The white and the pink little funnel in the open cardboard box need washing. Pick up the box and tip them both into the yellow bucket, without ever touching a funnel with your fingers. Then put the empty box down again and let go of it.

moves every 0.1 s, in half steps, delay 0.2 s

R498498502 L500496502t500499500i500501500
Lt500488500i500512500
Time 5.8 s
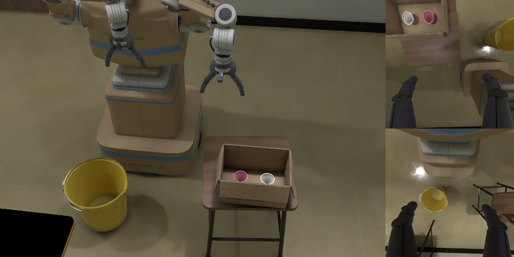C548 R425780589500600500599500486126t500426646i500574647e371704603 L518781549500600500401500514126t500575646i500426647e477703588

L498496502i500512500
Lt500490500i500511500
Lt500493500i500511500
Lt500494500i500511500
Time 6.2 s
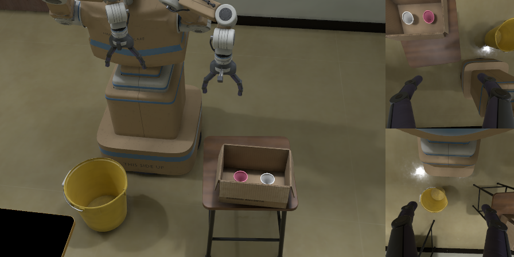C548 R425780589500600500599500486126t500426646i500574647e371704603 L518781549500600500401500514107t500562646i500438647e477703588

Lt500495500i500511500
Lt500494500i500511500
Lt500493500i500511500
L499496504t500492500i500511500
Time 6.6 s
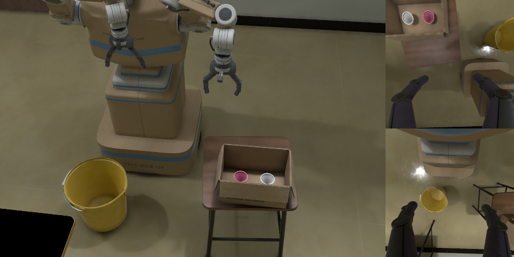C548 R425780589500600500599500486126t500426646i500574647e371704603 L518781549500600500401500514087t500555647i500452647e477703588

L497494504t500492500i500511500
L497492504t500492500i500505500
Lt500492500i500505500
Lt500493500
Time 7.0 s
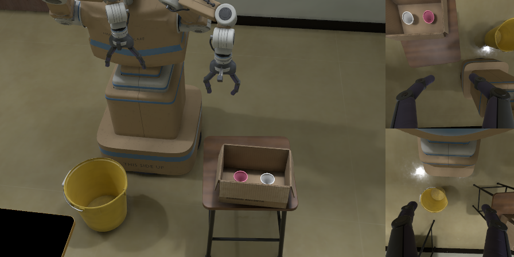C548 R425780589500600500599500486126t500426646i500574647e371704603 L518781550500600500401500514066t500546647i500463647e477703588

Lt500500499
Lt500491498i500516496
Lt500495500i500501500
L502500498498498500500t500495500i500498500
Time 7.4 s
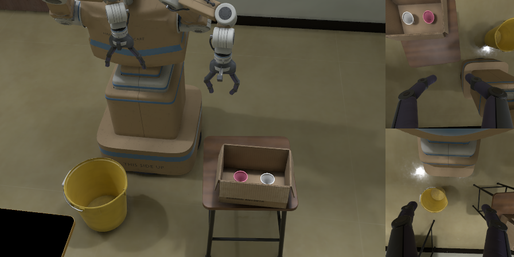C548 R425780589500600500599500486126t500426646i500574647e371704603 L518781550500600500401500514053t500539646i500469646e477703588

L509506485494494499500
L520514465488488498500
R500498502 L534520445482480497500
L547528429476474496500
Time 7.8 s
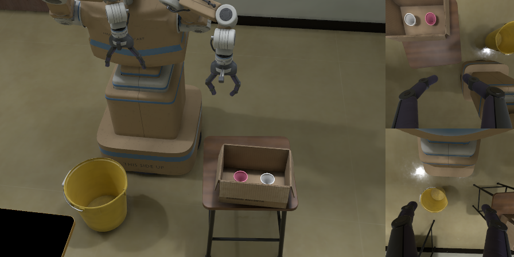C548 R425780589500600500599500486126t500426646i500574647e371704603 L520782546501600496400501509049t500534646i500468646e479704587

L562534411468470495500
L579540398463466494500
L596540391457462493500e546552445
L613540386449460489500e551564442
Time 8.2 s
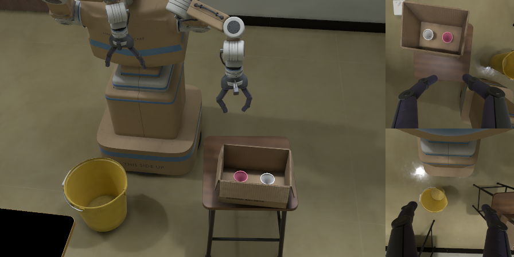C548 R425780589500600500599500486126t500426646i500574647e371704603 L533790527506597477401504488050t500534646i500467646e487709578

L632540383441460488500e559576443
L641532390437466487500e565582450
L647522402433470486500e570588457
L648510418429476486500e575596464
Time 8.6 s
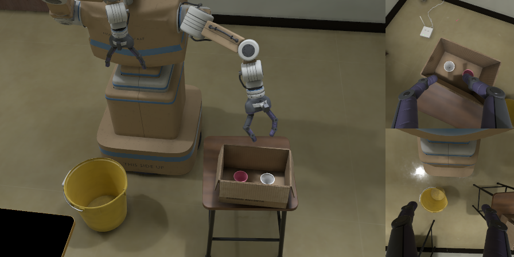C548 R425780589500600500599500486126t500426646i500574647e371704603 L556798505520585451407501463050t500534646i500467646e496719570

L645498436427486485500e579604475
L646472464428496483500e585604488
L650434502431504478500e590596505
L635412531440518473500e596590521
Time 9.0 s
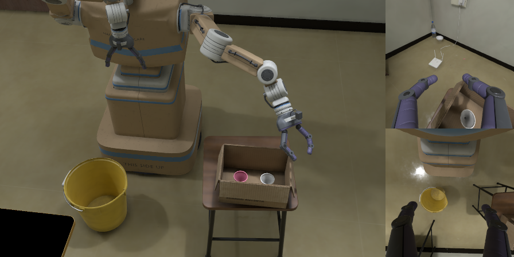C548 R425780589500600500599500486126t500426646i500574647e371703603 L591798488536547419413486453050t500534646i500467646e517742563

L593416549453532476500e595584535
L560430551471536479500e581572538
L535450545493532485500e561560537
L513470531510528490500e547550534
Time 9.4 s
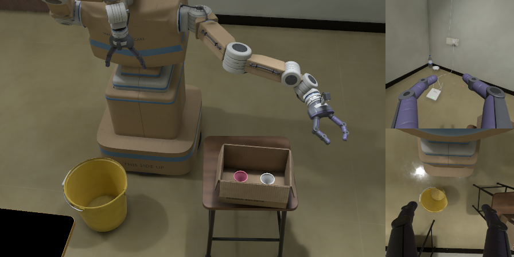C548 R425780589500600500599500486126t500426646i500574647e371704603 L612782495524514404404488474050t500534646i500467646e534759569

L492490521519526495500e539540531
L477510516527526499500e533534530
L469528517532524502500e529530529
L468540519534518504500e528526525
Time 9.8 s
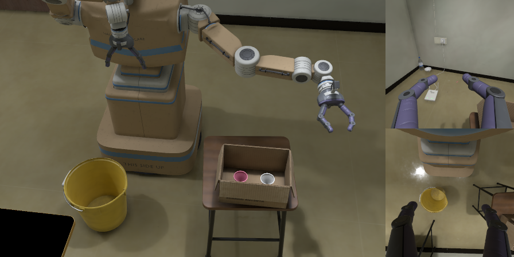C548 R425780589500600500599500486126t500426646i500574647e371704603 L613779499509523403401494490050t500534646i500467646e541766573

L470544521535514506500e524520526
L474542522532512505500e521512522
L480536523526508504500e517510519
L484526520520506503500e514506515
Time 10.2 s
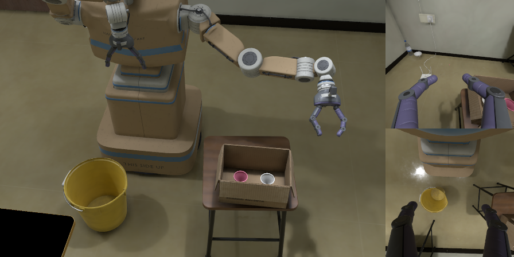C548 R425780589500600500599500486126t500426646i500574647e371704603 L606790504495549413400491501050t500534646i500467646e547772579

L490514512512502502500e512504510
L495504507506502501500e505498505
Le503496505
hold
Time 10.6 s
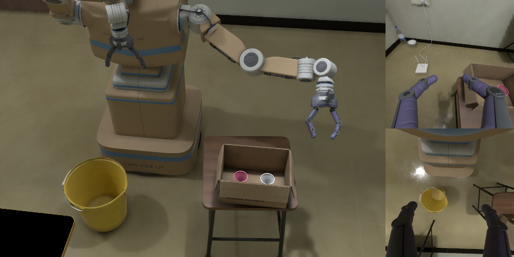C548 R425780589500600500599500486126t500426646i500574647e371704603 L604795506492558419401489503050t500534646i500467646e548773581

hold
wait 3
L495494503
hold
hold
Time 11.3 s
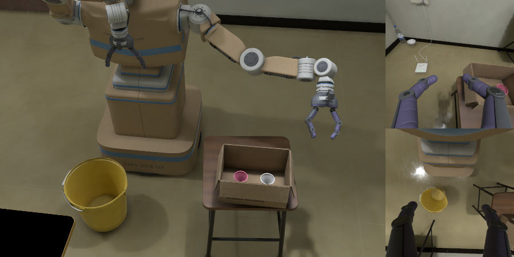C548 R425780589500600500599500486126t500426646i500574647e371704603 L604795506491558419401489503050t500534646i500467646e548772581

hold
R498500502 L498498502
R498510502e505526485 L498510502e500514498
R498528502e505552470 L498526502e495532491
R498548500504500499500e503566468 L496542501502500498500e494546487
R499562496506500499500e501566470 L498550502e494550489
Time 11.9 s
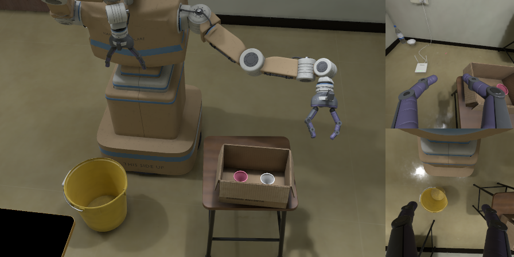C548 R425781589500600500599500486126t500426646i500574647e371705602 L604796506492558419401489503050t500534646i500467646e548773581

R499566496506500499500e501566470 L497552504e496552489
R498560498506500499500e500560476 L497544504e496548489
R496550497506500499500e499554480 L498536502e498544489
R497550495506500499500e499556480 L498536502e498544489
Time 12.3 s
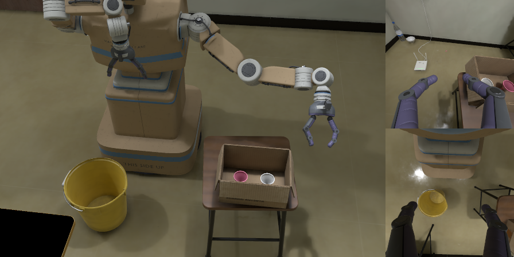C548 R425794588500600504599500486126t500426646i500574647e371719595 L604807506492559420401490503050t500534646i500467646e546784578

R499552496506500499500e500558478 L498536502e498544489
R498552498506500499500e499556480 L498534502e498544489
R498548498506500499500e499554480 L497530504e498542487
R498540500504500499500e499550484 L497524504498500500500e498540487
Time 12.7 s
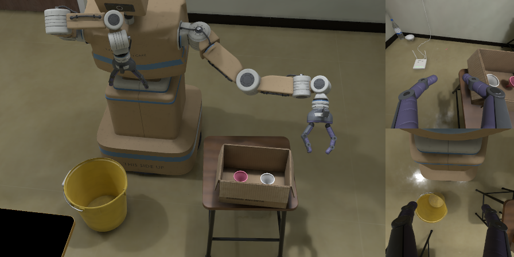C548 R425807586501600510599500486126t500426646i500574647e370734590 L604817506492559419401490503050t500534646i500467646e545796574

R498522500e501532492 Le502524490
R498506502
R500498502500500500500 L499492504
hold
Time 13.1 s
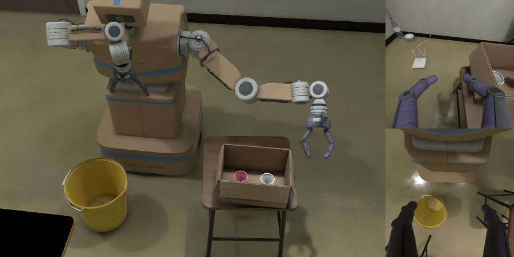C548 R424814586502599512599500486126t500426646i500574647e370740588 L604822506492558419401490503050t500534646i500467646e544801572

R498500502
hold
L492494501502502500500
L480488499506502501500
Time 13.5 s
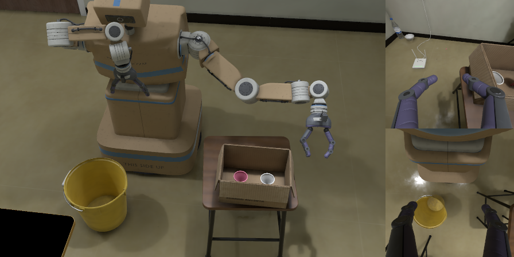C548 R424814586501599513599500486126t500426646i500574647e370740588 L604822506492558419401490503050t500534646i500467646e544801572

L465480494512504500500
L451474491518508501500
L439468489522510502500
L433464488524510502500
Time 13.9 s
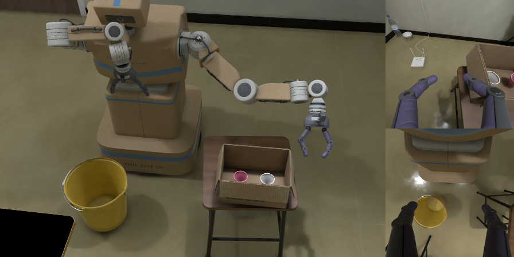C548 R424814586501599513599500486126t500426646i500574647e370740588 L599819505490563423401490504050t500534646i500467646e542801570

L431466486524512500500
L439468487522510500500
L453474492516508503500
L462480496512506502500
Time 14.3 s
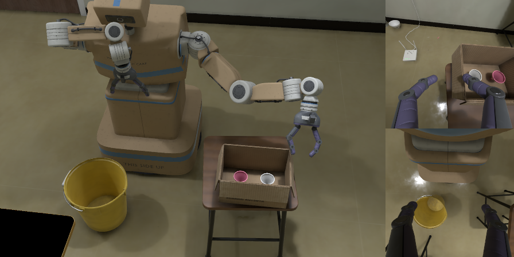C548 R424814586501599513599500486126t500426646i500574647e370740588 L585813502485576436401488510050t500534646i500467646e539797567

L478486498506504501500
L490492500
hold
hold
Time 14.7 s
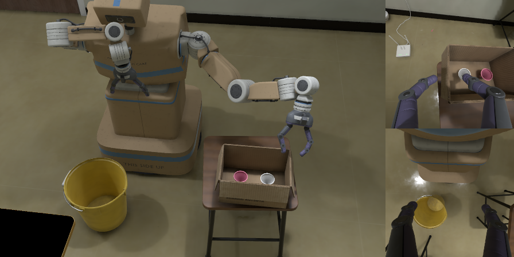C548 R424814586501599513599500486126t500426646i500574647e370740588 L579811501482580443402486512050t500534646i500467646e538795566

L498496502
Li500501500
L498506500t500496500i500505500
L499520496
L498538489t500496500i500505500
L497552483502502500500t500496500i500504500
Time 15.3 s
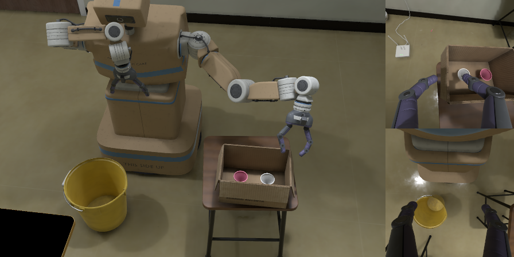C548 R424814586501599513599500486126t500426646i500574647e370740588 L579812501482580443402486512045t500532646i500470646e538796566

L497560481t500496500i500504500
L499564482i500505499
L499556484t500489497i500517495
L496546485t500496499i500506499
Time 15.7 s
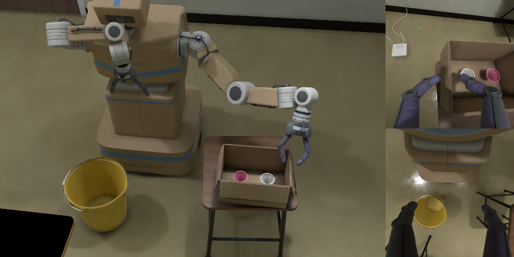C548 R424814586501599513599500486126t500426646i500574647e370740588 L579824497480580444402485513035t500527646i500475646e537800566

L498532489498500498500t500490497i500513496
L497524493t500505502i500491503
L496514497i500488503
Lt500507502i500486504
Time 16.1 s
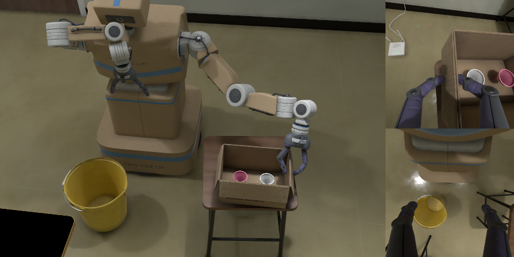C548 R424814586501599513599500486126t500426646i500574647e370740588 L579833494481580443402486513016t500518644i500486643e537802567

Lt500502501i500494502
Li500500501
Li500502499
Li500502499
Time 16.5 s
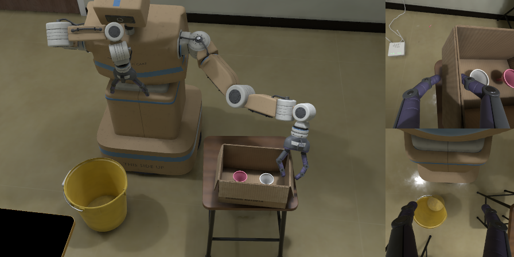C548 R424814586501599513599500486126t500426646i500574647e370740588 L579835493481580443402486513036t500525646i500473648e537803567

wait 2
Lt500494500i500505500
hold
Lt500494500i500505500
Lt500494500i500505500
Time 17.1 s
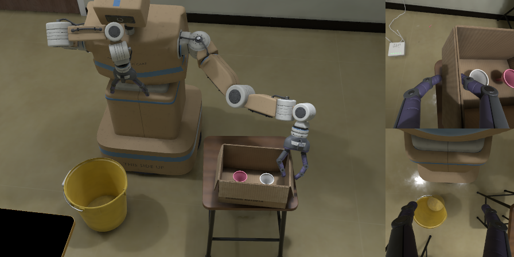C548 R424814586501599513599500486126t500426646i500574647e370740588 L579835493481580443402486513025t500520646i500478647e537803567

Lt500494500i500505500
Lt500499500i500505500
Lt500492496i500512495
Lt500482491i500526488
Lt500473486i500536479
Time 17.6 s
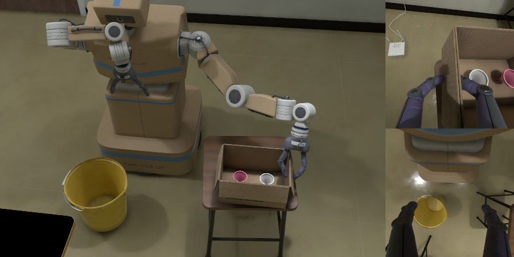C548 R424814586501599513599500486126t500426646i500574647e370740588 L579835493481580443402486513016t500516646i500483647e537803567

hold
hold
hold
Le511500506
hold
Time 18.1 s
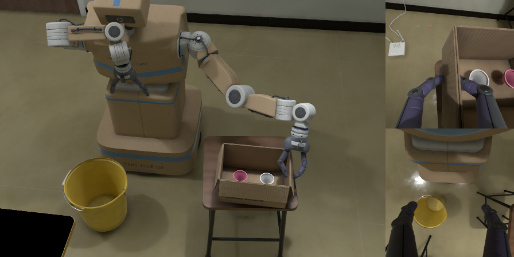C548 R424814586501599513599500486126t500426646i500574647e370740588 L579835493481580443402487513015t500515646i500483646e537803567

L499496504e522494514
Le529488517
Le533484520
Le535478520
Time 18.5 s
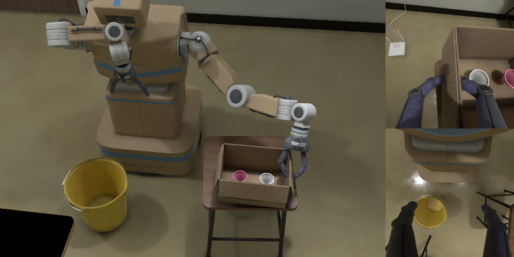C548 R424814586501599513599500486126t500426646i500574647e370740588 L579835493482581444402487513015t500515646i500483646e540802569

Le538472525
Le540464525
L495494503e536458525
L497484506e520470514
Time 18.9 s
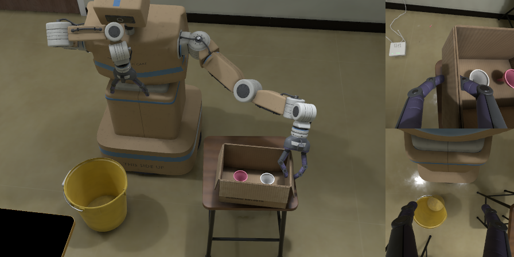C548 R424814586501599513599500486126t500426646i500574647e370740588 L579835493482580443402487513015t500515646i500483646e547797573

L497470506
L490454500
L480446497500502502500
L460450485500508502500
